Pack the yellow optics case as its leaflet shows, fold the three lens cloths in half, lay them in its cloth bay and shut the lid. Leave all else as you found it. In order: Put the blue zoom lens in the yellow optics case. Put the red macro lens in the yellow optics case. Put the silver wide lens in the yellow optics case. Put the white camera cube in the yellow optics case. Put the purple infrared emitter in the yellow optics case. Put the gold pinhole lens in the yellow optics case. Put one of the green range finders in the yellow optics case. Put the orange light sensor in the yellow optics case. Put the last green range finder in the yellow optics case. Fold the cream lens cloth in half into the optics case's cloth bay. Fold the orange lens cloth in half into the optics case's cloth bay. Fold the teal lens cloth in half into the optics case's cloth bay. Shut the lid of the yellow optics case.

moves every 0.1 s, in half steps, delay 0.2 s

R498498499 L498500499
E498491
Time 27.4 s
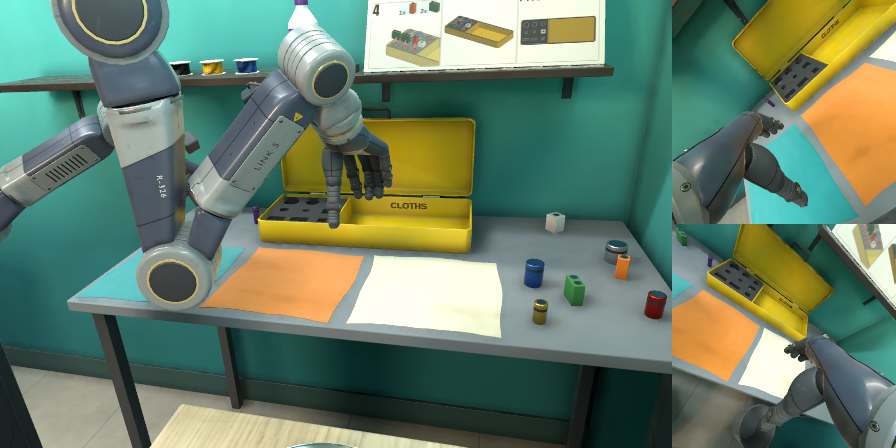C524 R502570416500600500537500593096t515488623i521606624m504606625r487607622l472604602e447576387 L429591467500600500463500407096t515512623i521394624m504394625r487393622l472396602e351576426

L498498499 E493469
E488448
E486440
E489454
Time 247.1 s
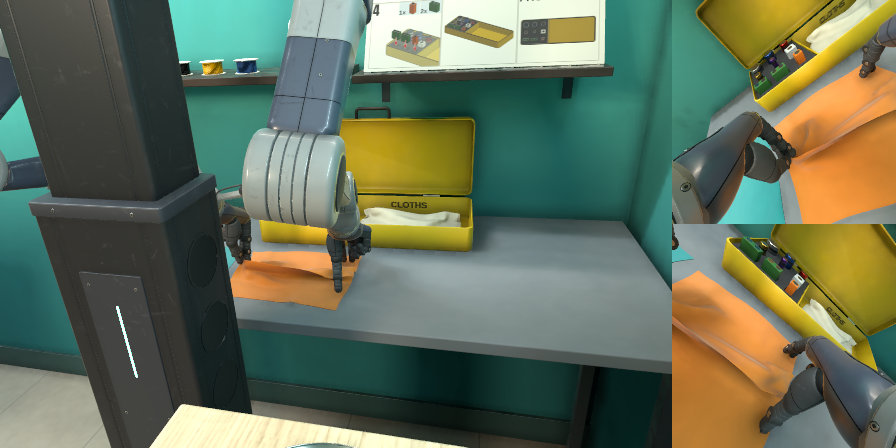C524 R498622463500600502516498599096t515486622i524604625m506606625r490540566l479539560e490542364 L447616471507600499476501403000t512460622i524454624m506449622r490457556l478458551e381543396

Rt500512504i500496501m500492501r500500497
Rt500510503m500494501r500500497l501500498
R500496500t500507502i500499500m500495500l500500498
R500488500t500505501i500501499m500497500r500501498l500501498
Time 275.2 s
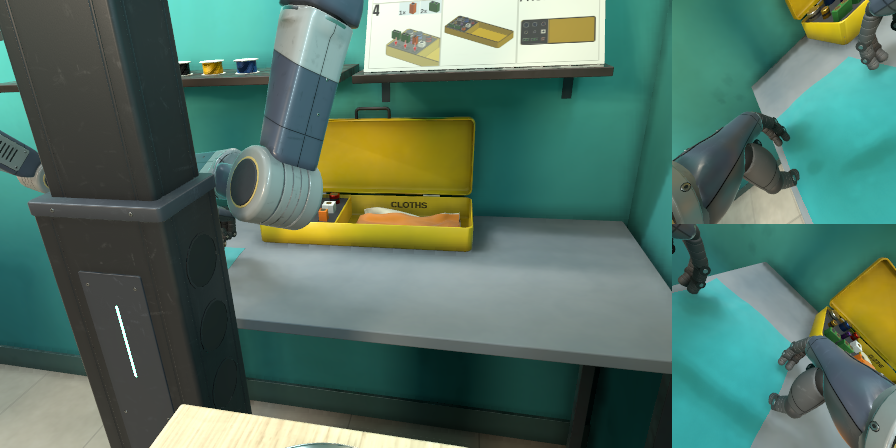C524 R430615474499600501514499599045t515517624i524577625m507577625r490541566l478539559e480553389 L379615487502600501465501406045t515483624i524423625m506423626r490459566l479461560e340514410

hold
R503500498
R506500499 L504500500
hold
L504498500
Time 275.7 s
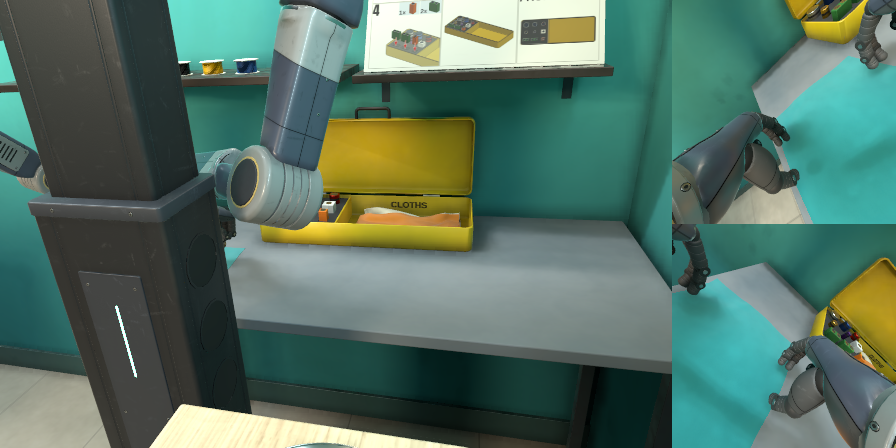C524 R430615474499600501514499599045t515517624i524577625m507577625r490541566l478539559e481553389 L379615486502600501465501406045t515483624i524423625m506423626r490459566l479461560e340514410

hold
hold
R502512499 L502512499
R502524499 L502524499498502501500
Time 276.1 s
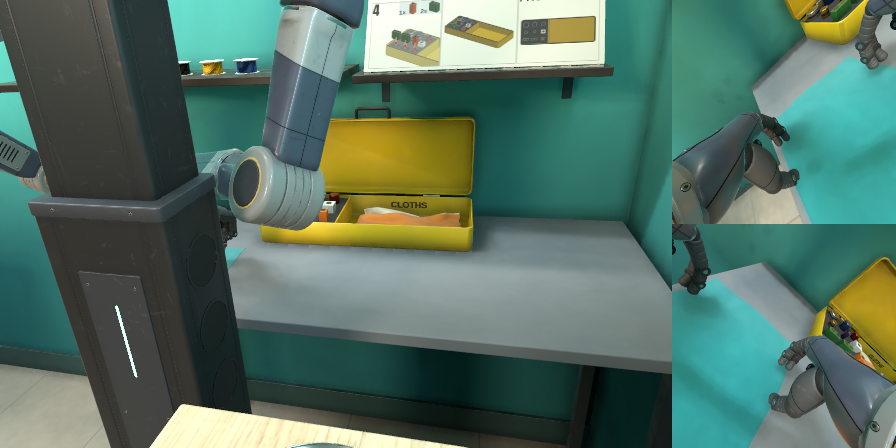C524 R430615474499600501514499599045t515517624i524577625m507577625r490541566l478539559e481553389 L380615487502600501465501406045t515483624i524423625m506423626r490459566l479461560e340515410

R501528497 L503526501
R501526497500502500500 L503524501500502500500
L503514498500502500500
R502504499 L502504499
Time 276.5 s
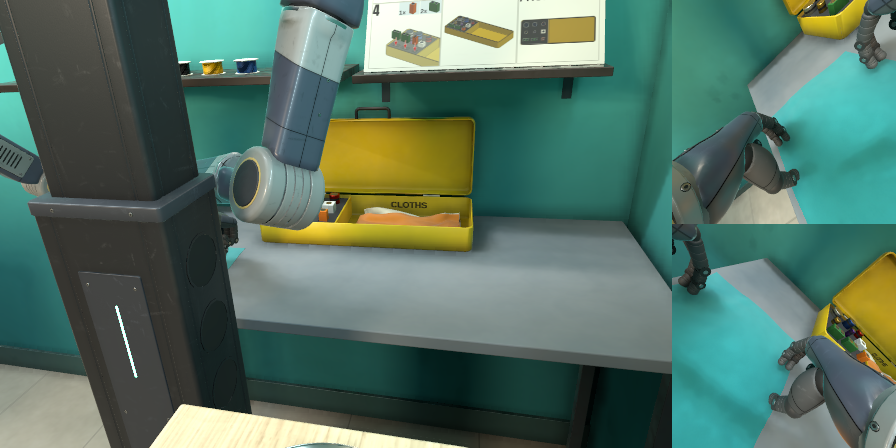C524 R430620474499600501514499599045t515517624i524577625m507577625r490541566l478539559e481554390 L380620487502600500464500407045t515483624i524423625m506423626r490459566l479461560e341517412

hold
hold
hold
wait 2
L500498500
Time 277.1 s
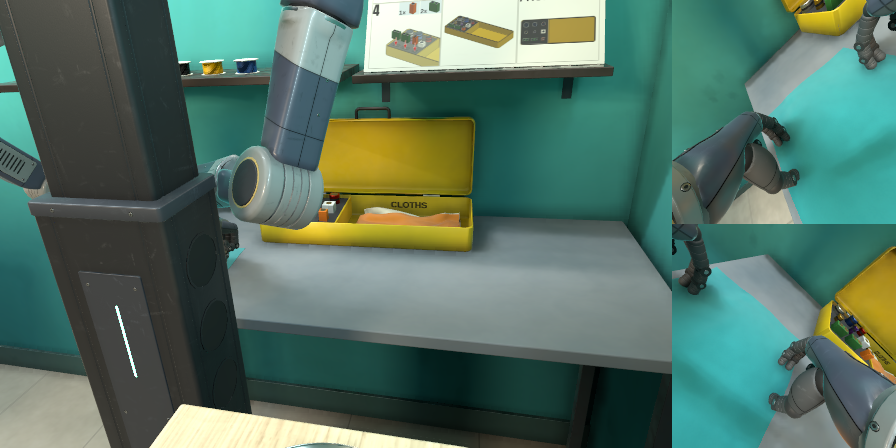C524 R431622473499600501515499599045t515517624i524577625m507577625r490541566l478539559e480554390 L380622487502600500464500407045t515483624i524423625m506423625r490459566l479461560e341518413

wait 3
R501500497 L502500499
R501504497 L502502499
R502506499 L502504499
R502506499 L501504497
R502508499t500500501 L501504497
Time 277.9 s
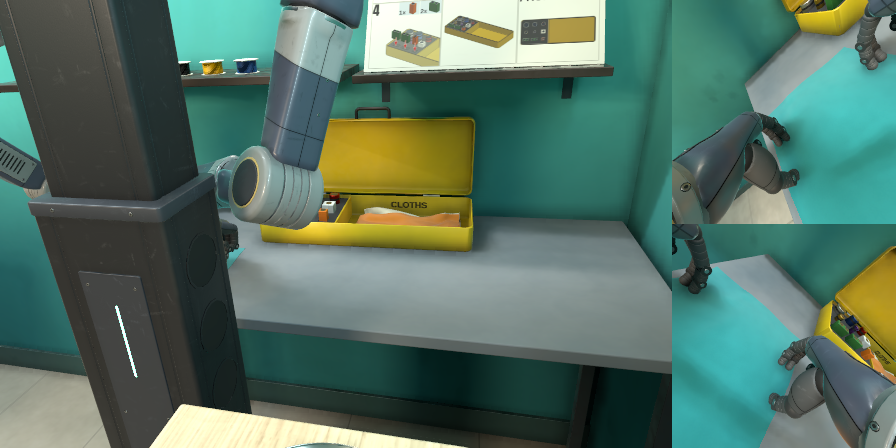C524 R430622473499600501515499599045t515517624i524577625m506577625r490541566l478539559e480554390 L380622487502600500464500407045t515483624i524423625m506423625r490459566l479461560e341518413

Rm500501501
L500506500
R503506498500500500500 Lm501499500
hold
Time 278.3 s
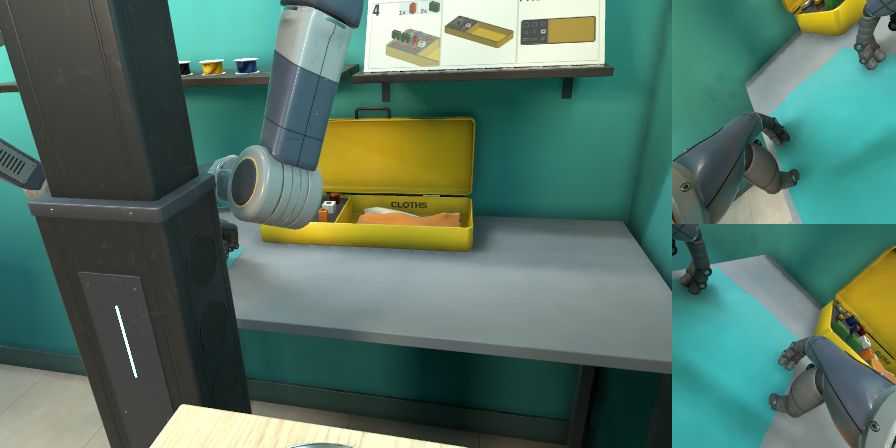C524 R430622473499600501515500599045t515517624i524577625m506577625r490541566l478539559e480554391 L380622487502600500464501407045t515483624i524423625m506423625r490459566l479461560e341519413

L501506497
Rt501499500 Lt500500501
Rm500502501 Lm500499501
hold
Rt500505500i500495500m500495500 Lt500495500i500505500m500504500
Lm500505500
Ri500495500m500495500 L501504497t500494500i500505500
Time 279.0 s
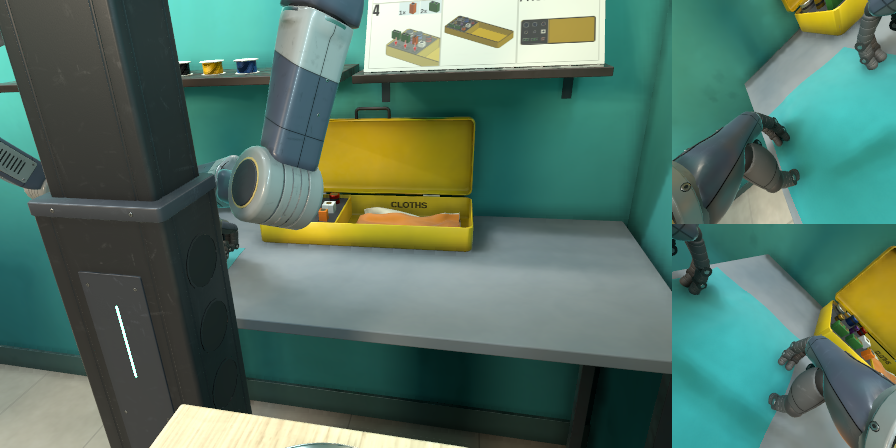C524 R430622473499600501515500599045t515517625i524577625m506577625r490541566l478539559e480554390 L380622487502600500464500407045t515483625i524423625m506423625r490459566l479461560e341519413

Rt500506500i500495500m500494500 Li500505500m500505500
Ri500495500 Lt500494499i500505500m500505500
Rt500501500i500495500m500499500 L500506500t500493499i500505500m500505500
Ri500495500 Li500505500m500506500
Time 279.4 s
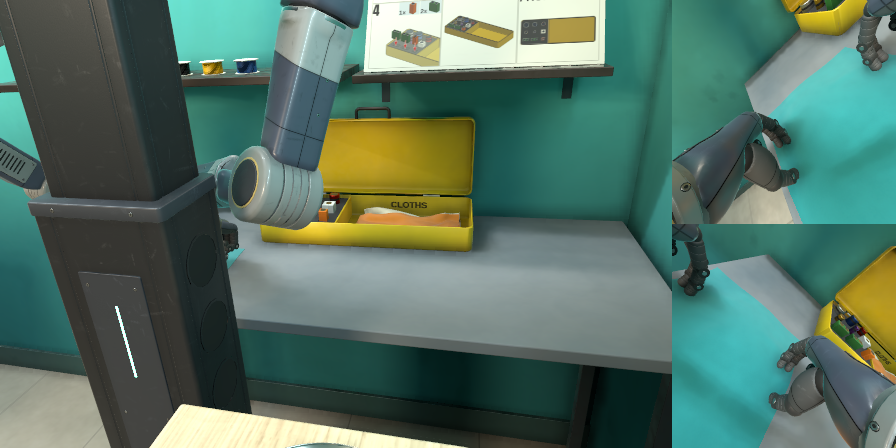C524 R430622473499600501515500599039t515518625i524570625m507574626r490541566l478539559e480554390 L380622487502600500464500407038t515482625i524430625m507426625r490459566l479461560e341519413

R502506499i500495500 Lt500499500i500505500
Ri500495500 Li500505500m500501500
Ri500495500 Li500505500
Ri500495500 Li500505500
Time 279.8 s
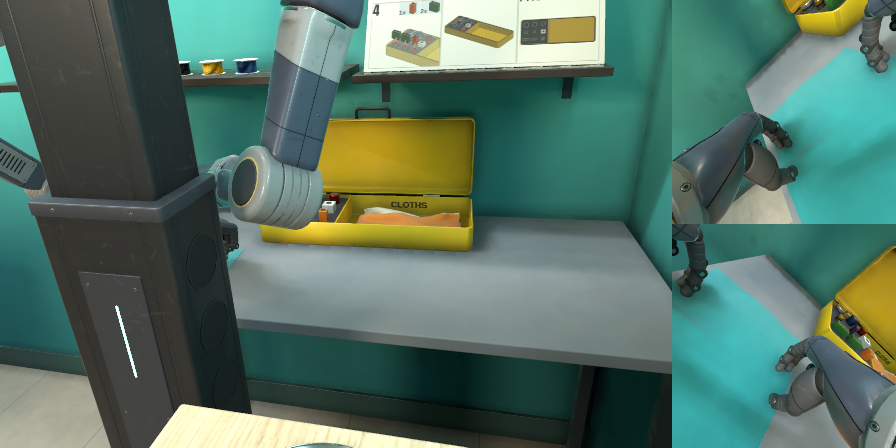C524 R430622473499600500515500599036t515517625i524563625m506573626r490541566l478539559e480554390 L380622487502600500463501407030t515478624i524436625m507429626r490459566l479461560e341519413

Ri500495500 Li500505500
R503508498i500494500 Li500506500
Ri500494500 Li500506500
R503506498i500494500 Lt500497500i499503499m500501500
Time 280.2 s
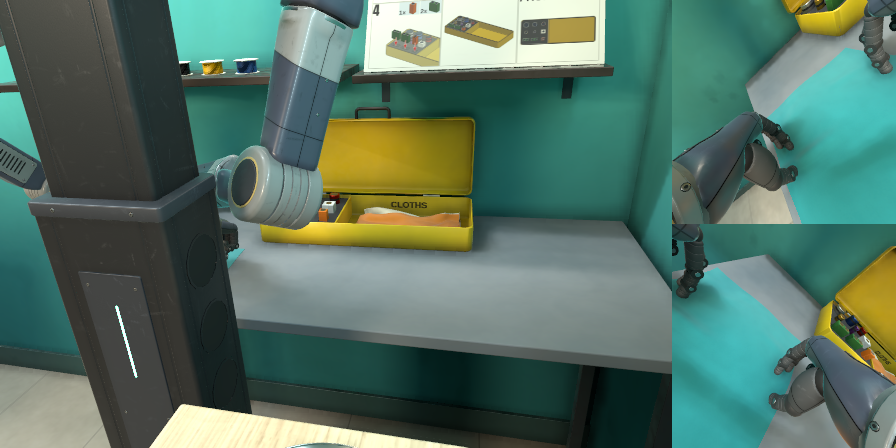C524 R430622473499600501515500599033t515517625i524557626m506573626r490541566l478539559e480554390 L380622487502600500464501407028t515478624i524441626m507429625r490459566l479461560e341519413

Ri499494499 Lt501486497i498507497m499507498r500500499l500499499
Rt500504500i499495499 Lt502475493i497512494m499512496r500500497l501500497
Rt501515498i498495498m500494499r500500499l501500499 Lt503471490i497516493m499514495l501500497
Rt502526494i497491496m499488496r500500497l501500497 Lr500500497l501499497
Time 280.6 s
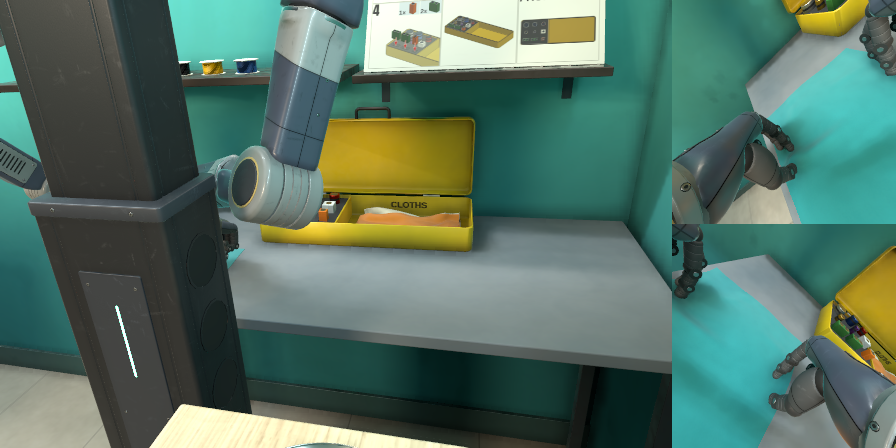C524 R430622473499600501515500599030t515517625i524550625m506573626r490541566l478539559e480554390 L380622487502600500464501407016t515470623i524445625m506433624r490459565l478461559e341519413

Rt503533490i496488494m499484495 L502504499t502484494i497511496m500505499r500500497l501499497
Rt503525491i497490495m499488496r500500497l501500497 Lt502484494i496512496m500503500r500500497
R503504501m500493498r500500497 Lt502483494i497513496m500503500r500500497l500500498
R501504502t504513495m500495499r500500497l500500498 Lt503481493i497515495m500504499r500500497l500500498
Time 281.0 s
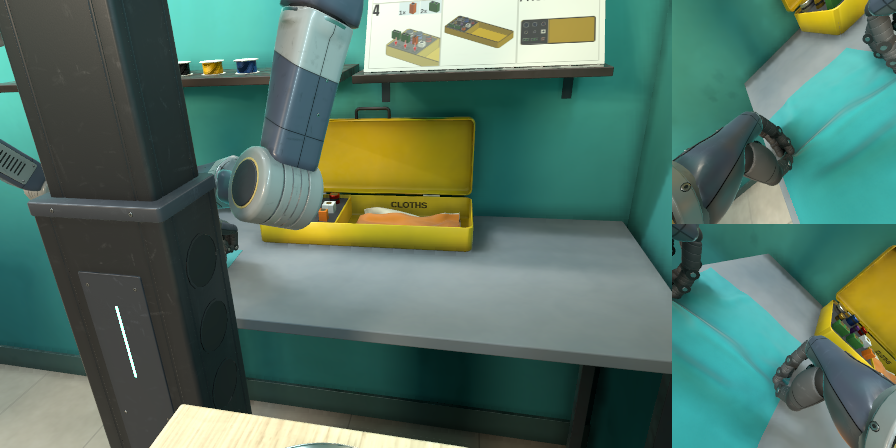C524 R430622473499600500515500599000t514539620i523542622m506559621r490540563l479539556e480554390 L380622487502600500464501407000t516461621i523450624m506445621r490459561l479460555e341519413

Rt504513495i496492496r500500497l500500498 Lt503480492i496515494m500504499l500500498
R502506499m500496499r500500497l500500498 Lm500506498r500499498l500499498
Rt505514495m500495499l500501498 L501506497t502483493m500507498
R504506500t506515494r499501498 Lr499499499
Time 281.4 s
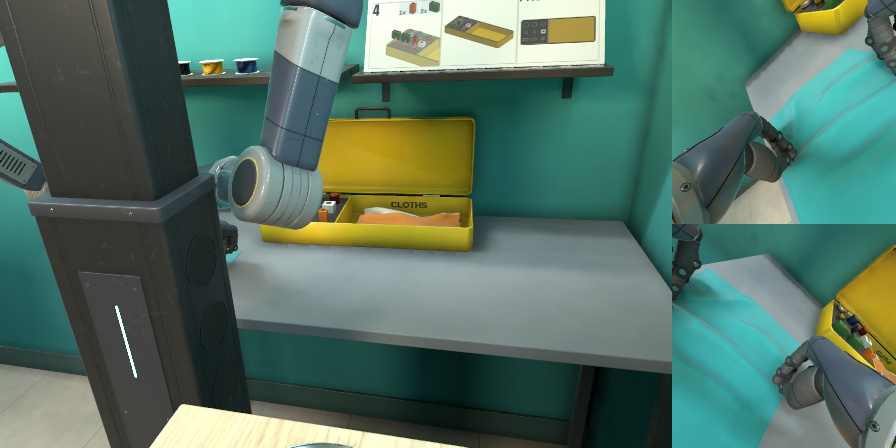C524 R430623473499600501515500599000t512542620i522542622m506556621r491540559l479539554e480554391 L380622487502600500464501407000t515456621i525456624m506445621r490460558l479460552e341519413

Ri497492496l500501499 Lt503483492m500508497r499499499l500499499
Rm500494498l500501499 Lt503482492
Rt506516494r500501499 Lr500499499
Rl500501499 Lr500499499
Rr500501499 Lm499509497
Rt506517493m500493498r500502499
Rt505514494i497493496m500494498 L499504498t502485493i495509496m500508498
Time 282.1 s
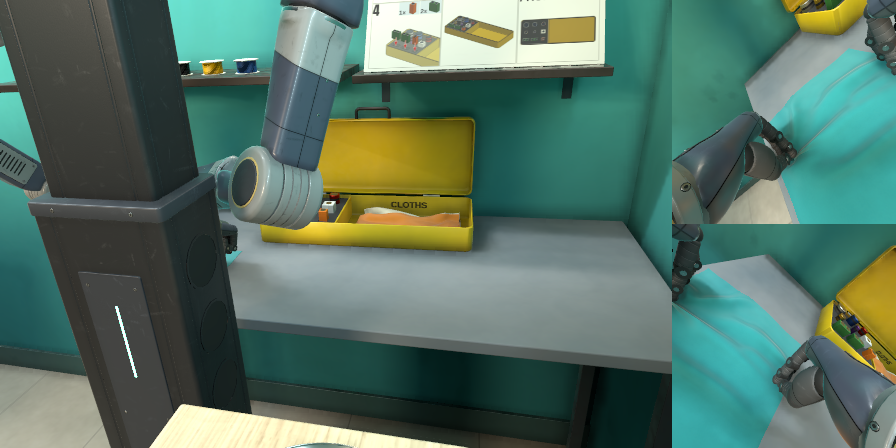C524 R430623473499600501515499599000t512542621i522542623m506555622r490542556l478542551e480554391 L380622487502600500464501407000t515455621i525455624m505445622r490457556l478458551e341519413

R504504500t505512495i498494497m500495499 Lt502487495i495508497m500507498
R503502498t504511496m499496499 L499502498t502489495m500506498
R502498499t504510496i497496498m499497499 L499498498t502489496i495507497
R502494499t504509497 L499494498t502490496
R502490499 L501490497m501505498
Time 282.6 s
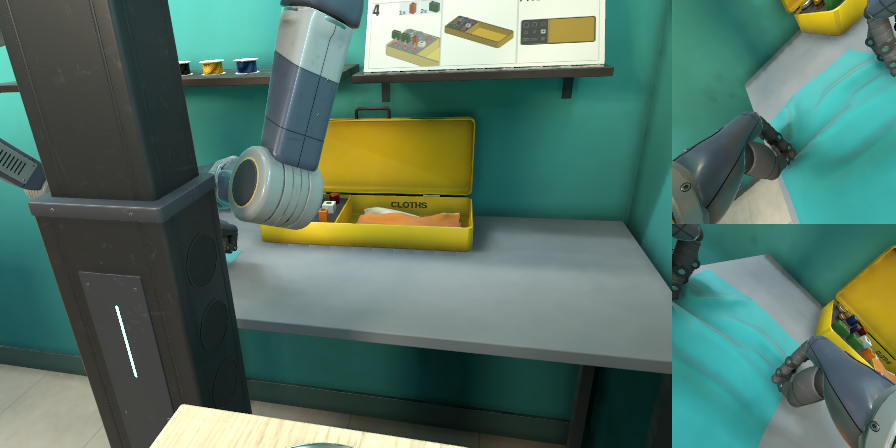C524 R430623473499600501515499599000t513542621i524543623m506555623r490543556l478542551e480554391 L380622487502600500463501407000t514455622i523454624m505446623r490457556l478458551e341519413

R502488499 L502488499t503490496
R502486499t504507497 L502488499t504491496
R502488499 L502488499
R502490499m500498499 L502488499
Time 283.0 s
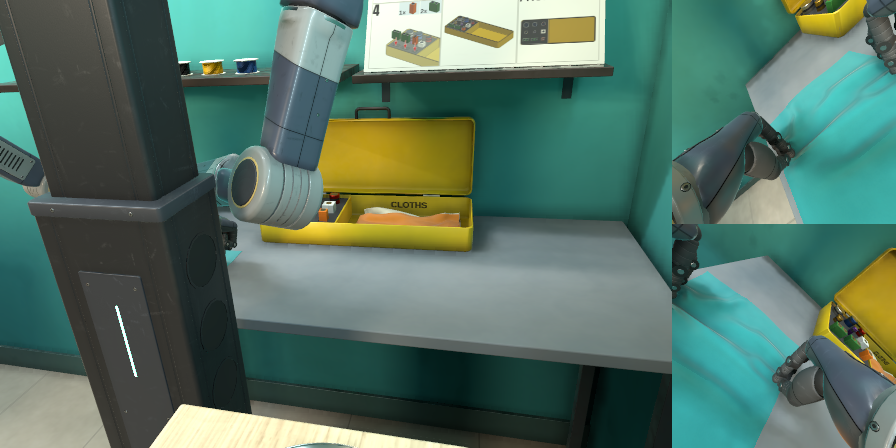C524 R430620473499600501515500599000t512543621i523544624m506555623r490543556l478542551e480554390 L380620487501600500464500407000t513455622i522454624m506445624r490457556l478458551e340518413

R502492499t504506498 L502492499
Rt503495504i501502501m501502503r500497510l501497509 L500496500
R502498499t503496504m501500503
Rt503499503i501505502r500498508 L502498499t504491497
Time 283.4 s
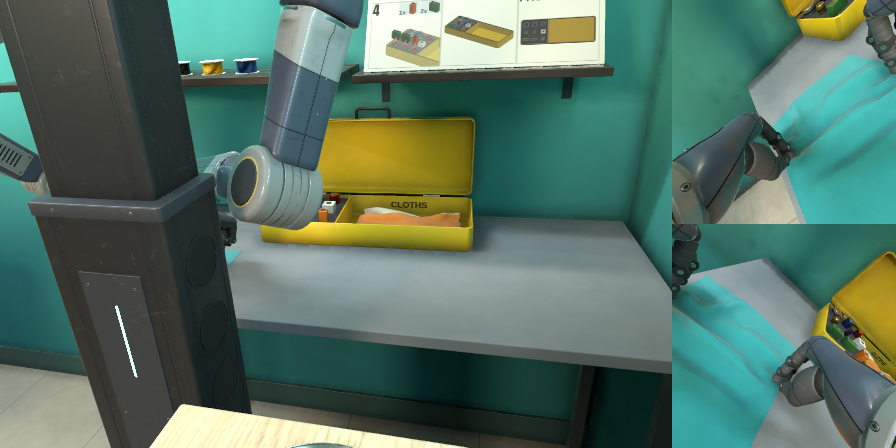C524 R430618473499600501515500599000t512543621i523544624m506554623r490543556l478542551e480553389 L380618487502600500464500407000t513456621i522454624m506446624r490457556l478458551e340516412

Rt502502501i500504501m500496500 Lm499505498
Rt502503499i500502500m500499499
Rt502498500i501507502m500503500 Lt503495498i499504498m500502498r500500501l500500501
Rt501487501i501516502m500514501 Lt503505501i502492502m500495500r500501504l501503503
R501500497t501476501i501526501m500522501 L502502499t502515503i502482502m500489501r500502508l501502505
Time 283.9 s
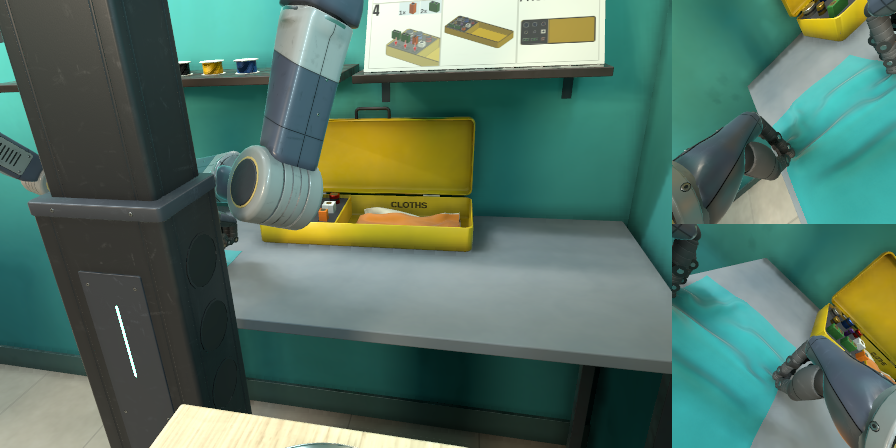C524 R430618473499600501515500599000t514541624i523548625m506553625r490540566l479539560e480553389 L380618487502600500464500407000t513456622i522454624m506446624r490457556l478458551e340516412

Rt500478500i500522499m500520500 L501502497t503517502i502481502m500488501r500501505l501502507
R501502497i499515498 L501504497501498502500i500485499
R501502497 L500504496m500497500r500500502l500500503
R500502496 L503504496
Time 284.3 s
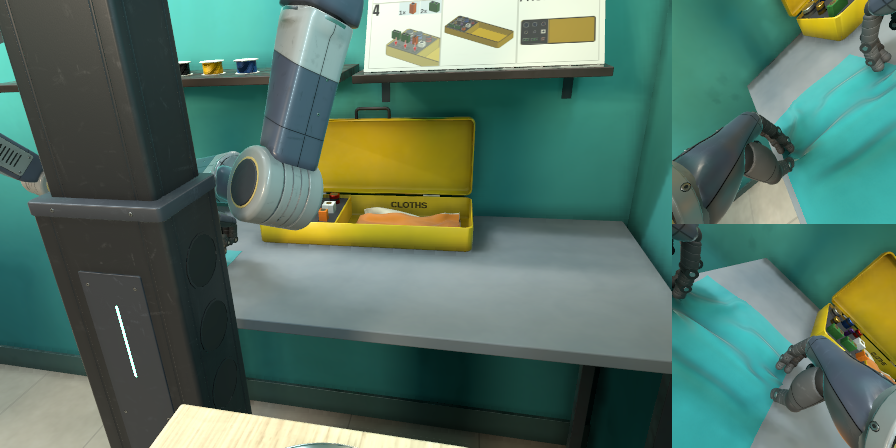C524 R430618473499600501515500599037t515521625i524572626m507574626r490540566l479539560e480553389 L380618487502600500464500407015t515468624i524440626m506436625r490459562l479461556e340516412

R500502496502500499500i500501500 L503504496r500500502l500500501
L503504496500498500500r500500502
R501500497 L501502497
L501502497r500501501
